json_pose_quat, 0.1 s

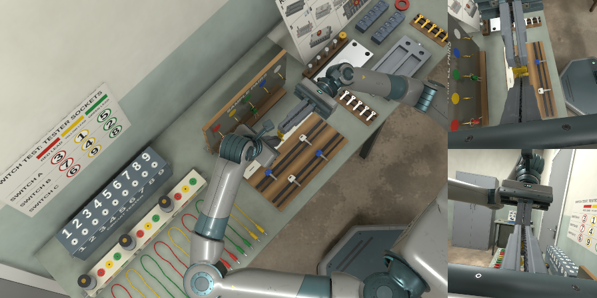R 567 43 349, 0 99 16, 100 0 0, 6. L 567 80 308, -1 -55 -83, -100 1 0, 1. Base. Camera 185 508 1813, 30 -19 -94, -71 -70 -8
{"right": {"position": [0.567, 0.043, 0.349], "rotation": [0.539, -0.457, -0.459, -0.539], "gripper": 0.006}, "left": {"position": [0.567, 0.080, 0.308], "rotation": [0.207, 0.674, -0.680, 0.203], "gripper": 0.001}, "base": [0.000, 0.000, 0.000]}

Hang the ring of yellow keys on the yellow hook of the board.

{"right": {"position": [0.567, 0.039, 0.347], "rotation": [0.562, -0.432, -0.430, -0.560], "gripper": 0.000}, "left": {"position": [0.567, 0.079, 0.303], "rotation": [0.319, 0.631, -0.632, 0.319], "gripper": 0.000}}
